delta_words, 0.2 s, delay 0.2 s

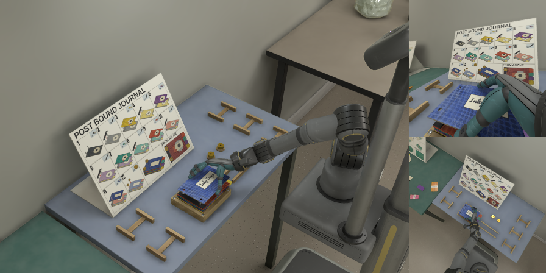R 38 1195 1189, -52 63 -58, -79 -8 61, 81, tips 13 -16 100, 18 87 105, 3 94 104. Base. Camera 1264, 2 64 76, 100 -4 0

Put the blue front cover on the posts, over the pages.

R down 2 tipright 1t500502500i500501500m500496501 B500500500
